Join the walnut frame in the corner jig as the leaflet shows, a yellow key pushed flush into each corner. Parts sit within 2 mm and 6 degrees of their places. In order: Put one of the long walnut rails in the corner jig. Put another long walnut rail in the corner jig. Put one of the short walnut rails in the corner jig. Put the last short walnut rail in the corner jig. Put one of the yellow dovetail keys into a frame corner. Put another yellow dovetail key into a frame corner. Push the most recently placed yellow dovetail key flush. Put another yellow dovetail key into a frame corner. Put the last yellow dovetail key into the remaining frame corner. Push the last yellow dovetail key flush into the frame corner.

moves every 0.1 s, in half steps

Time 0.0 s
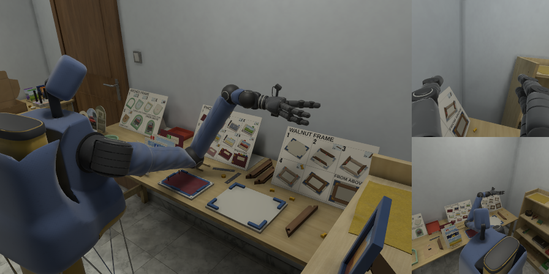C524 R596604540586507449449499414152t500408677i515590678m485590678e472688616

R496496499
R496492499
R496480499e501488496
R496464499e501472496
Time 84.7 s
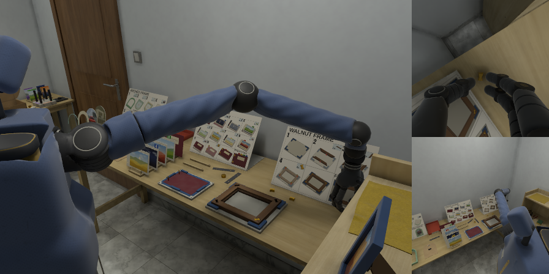C524 R635702519500600499404499473019t500478677i515520678m485520678e528582532

R497526495
R496532497
R498530498
R496522497
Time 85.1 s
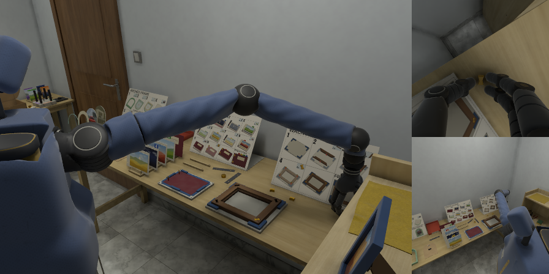C524 R635707519499600499404499473019t500478677i515520678m485520678e528585531

R496514497
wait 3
Rt500503500i500497500m500497500
Rt500503499i500498499m500498499
R496498499t500505498i500497499m500496499
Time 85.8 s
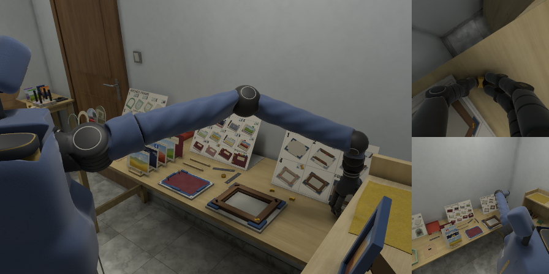C524 R635710519500600499404499473015t500480677i515519678m485518678e529586531

Rt500504498i500497499m500497499
Rt500503499
R496496497t500502502i500497501m500497501
Rt500501502
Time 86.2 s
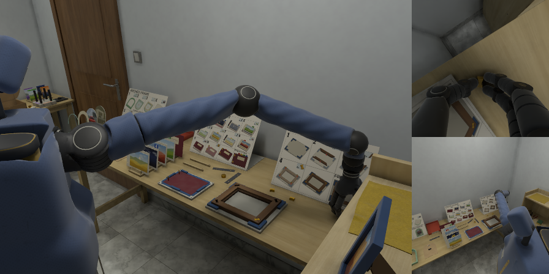C524 R635711519500600499404499473009t500484675i515516677m485516677e528586531

Rt500497501i500497501m500496501
Ri500495500m500501500
Rt500503499i500499499m500499499
Rt500507498i500498498m500497498
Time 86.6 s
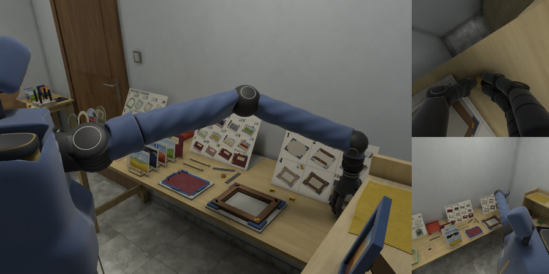C524 R634710519500600499404499473009t500482677i515513678m485514678e528586531

Rt500506499i500500499m500497499
Rt500503499i500498499
hold
Rt500503499
hold
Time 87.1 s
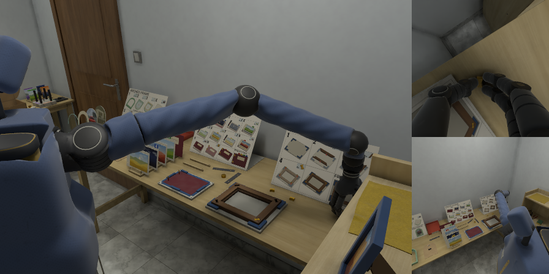C524 R634710519500600499404499473007t500484676i515514678m485514678e528586531

R498494498
R498482498
R496466499502500498500
R486446502504500488500i500497499
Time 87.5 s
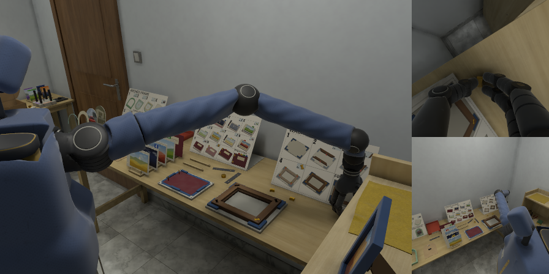C524 R635708519500600500404500473007t500484676i515514678m485514678e528584532

R475432504503502480500t500504499m500496499
R464438510504502472500
R456460511507502467500
R454476509508504463500
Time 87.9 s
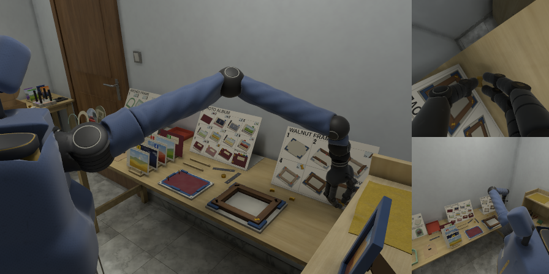C524 R628696521519598505405520475007t500484677i515514677m485513678e514571553

R445480512509504459500
R435482516511504455500
R418482521513506456500
R399484526515506458500
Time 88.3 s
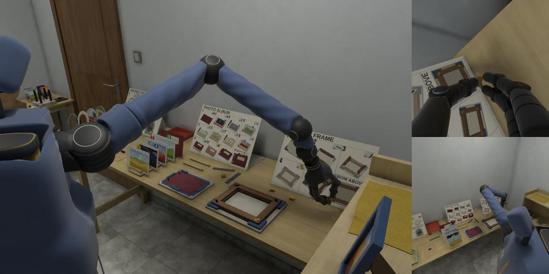C524 R616692525549586512416551482007t500484677i515514677m485513678e496563572

R388490531515506470500
R385496532511506492500
R393502534508506515500e454464523
R401506535500506536500e466462509
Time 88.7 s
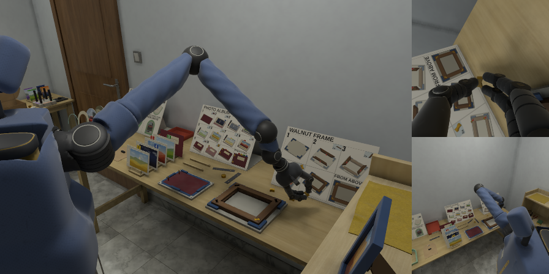C524 R592691532558580516420559490007t500484677i515514677m485513678e481555582

R409510534494506552500e480468501
R425512528489506557500
R442514521487504555500
R455516517486504548500
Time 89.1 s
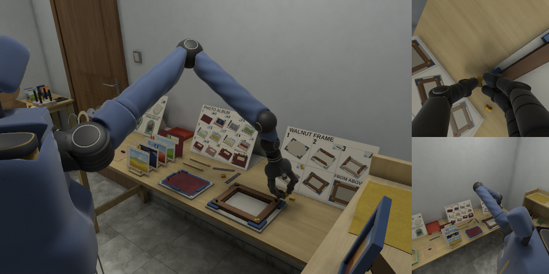C524 R576694538530595510405531491007t500484677i515514677m485513678e478549582

R466516513487504543500
R472518510490502535500
R481518505494500525500
R489516502496500514500
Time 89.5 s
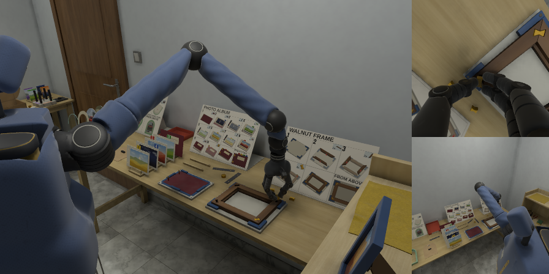C524 R568700541502600501400502492007t500484677i515514677m485513678e482551580

R494510499497500506500
R496502499
hold
hold
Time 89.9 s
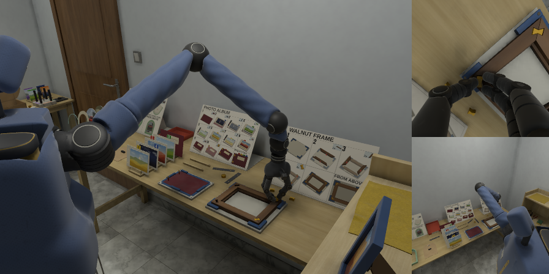C524 R567701541500600499400500492007t500484677i515514677m485513678e483552580

hold
R501498496502500498500
R501500496503500496500
R499500496501500496500
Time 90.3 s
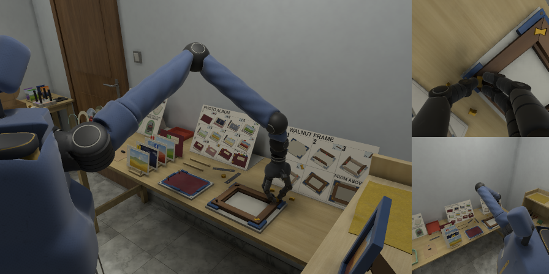C524 R568702541501600500400501492007t500484677i515514677m485513678e483552579

R498500500
R498500500
R498502498i500499500
R498500498t500501500m500499500
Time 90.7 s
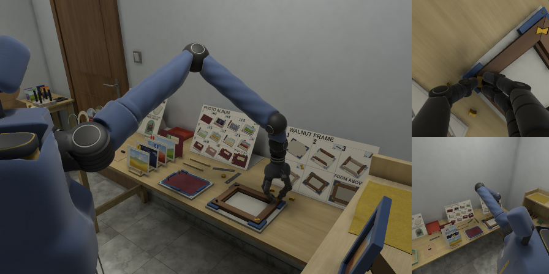C524 R568703541502600500400502492007t500484677i515514678m485513678e483553580

Rt500499500i500501500m500501500
Rt500498500i500502500m500503500
Rt500497500i500503500
hold
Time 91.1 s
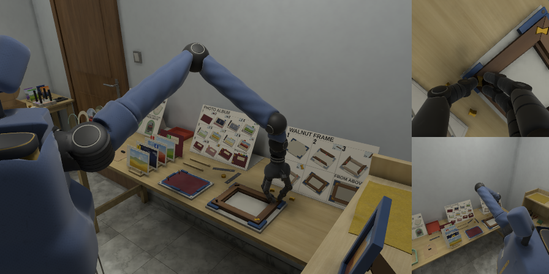C524 R568703541502600500400502492011t500483677i515516678m485515678e483553580

Ri500501500m500502500
hold
hold
R486494496t500495500i500503500m500504500
R476492496i500504500
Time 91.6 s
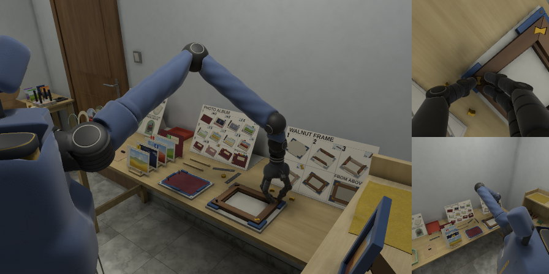C524 R566702541502600500400502492016t500479677i515518678m485518678e482553580

R472494496i500503500
R474498496t500500499
R485504496t500501500
R496506497
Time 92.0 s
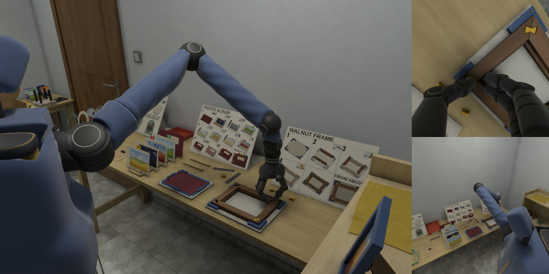C524 R562703541502600500400502492019t500478676i515520678m485520678e480552582

hold
hold
hold
R498484500
R502466500502498498500
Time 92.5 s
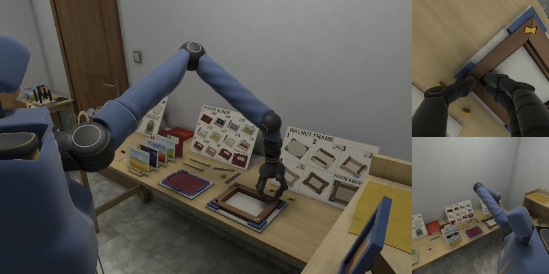C524 R562701541502600500400502492019t500478677i515520678m485520678e479552582

R517454507504482486500
R533452511506466475500
R547464520505454470500
R557480523502446476500
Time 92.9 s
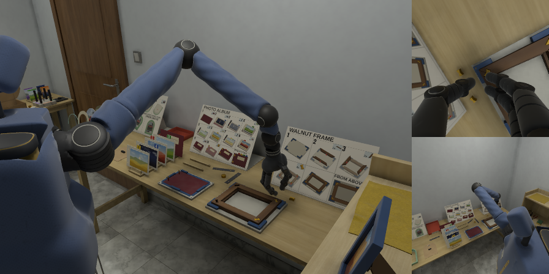C524 R569693544516599506406517471019t500478677i515520678m485520678e474550586

R565496525494442489500
R567502523488444502500e545542487
R559508524488452514500
R548512518487460520500
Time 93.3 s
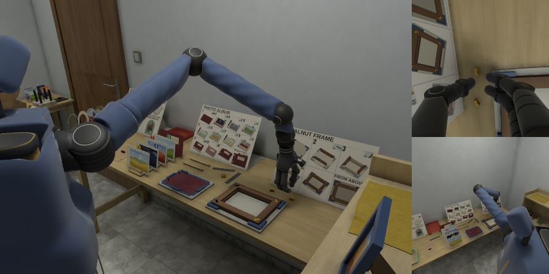C524 R584695550511599504427511432019t500478677i515520678m485520678e481558583

R534520514489468520500
R525526510493478517500
R514524504496488512500
R504518501499494506500
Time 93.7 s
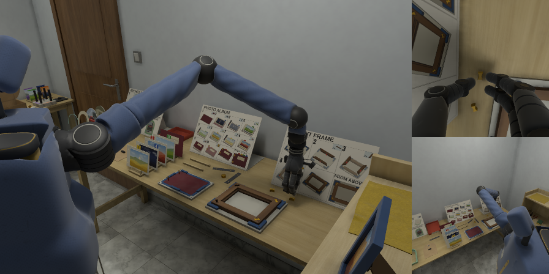C524 R589701552499600499438498422019t500478677i515520678m485520678e491565578

R498508498
hold
hold
hold
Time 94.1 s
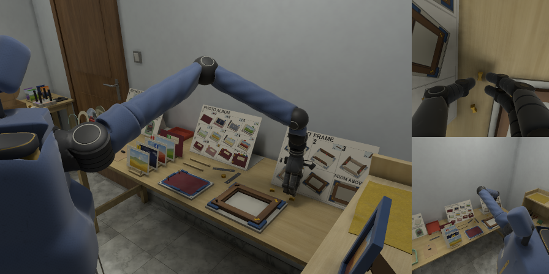C524 R589701552499600499438499422019t500478677i515520678m485520678e492566577

R498512500500500498500
R498524498
R498530498500500498500
R500528498
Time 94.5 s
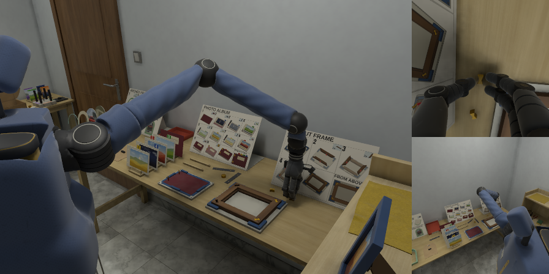C524 R589706552500600499438499422019t500478677i515520678m485520678e493569578

R498522498500500498500
R498514498
hold
hold
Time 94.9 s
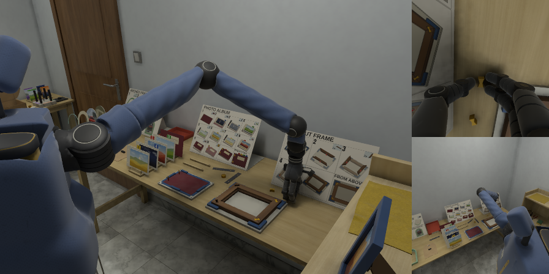C524 R589710552500600500438500422019t500478677i515520678m485520678e493571578

hold
R497498495t500501500
Rt500504498i500498499m500498499
R496496497502502498500t500505500i500496500m500496500
R498496498
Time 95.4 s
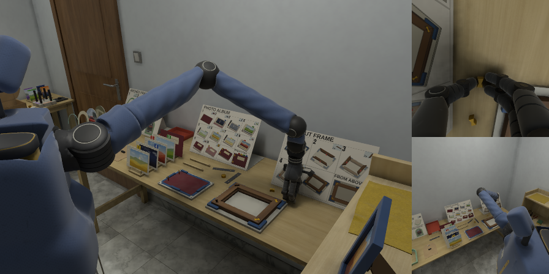C524 R589710552500600500438500422016t500481676i515519677m485519677e493571578

R498496498500500500500t500503501i500497501m500497501
Rt500504500i500496500m500496500
Rt500505500i500495500m500495500
Rt500501500i500495500m500495500
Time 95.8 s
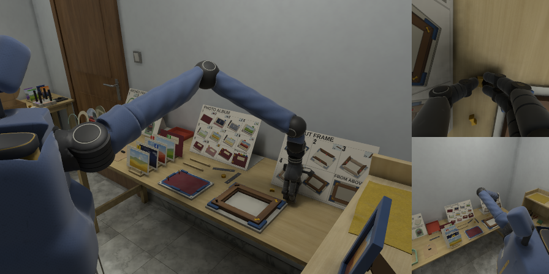C524 R589710552501600500437500422008t500485677i515515678m485515678e493571578

Rt500502499i500499499m500499499
Rt500505497i500498498m500498498
hold
Rt500506498i500496499m500496499
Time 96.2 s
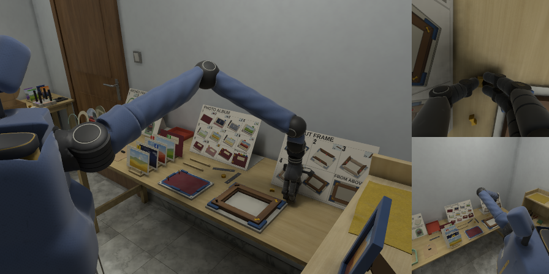C524 R589710552501600500438500422006t500486676i515515678m485515678e493571578

Rt500505499
hold
hold
hold
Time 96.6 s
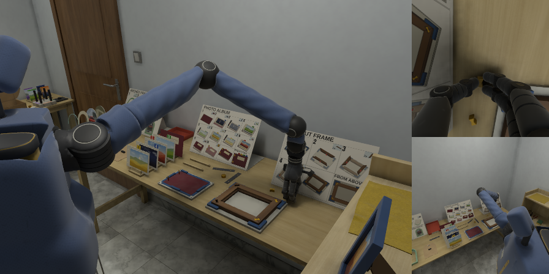C524 R589710552501600500438500422006t500486677i515515678m485514678e493571578

R498482498
R496462497500500498500
R486438502504496488500
R470426507510492477500
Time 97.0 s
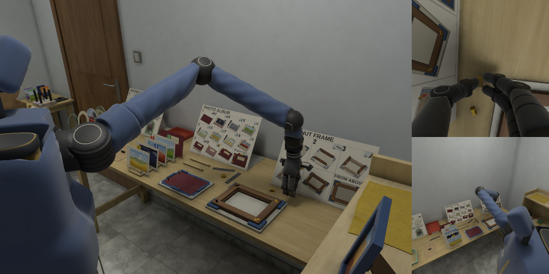C524 R587701553506600502439506421006t500486677i515514678m485514678e489567581

R456436511514486464500
R443456513518482452500
R434474518516480448500
R428482519514478448500
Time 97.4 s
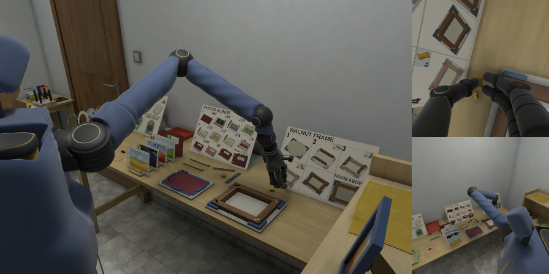C524 R576693557538591517457534416006t500486677i515514678m485514678e467561595

R415486525512474449500e405508552
R400488529507470457500e412508543
R391492533496466473500
R391496537487466494500
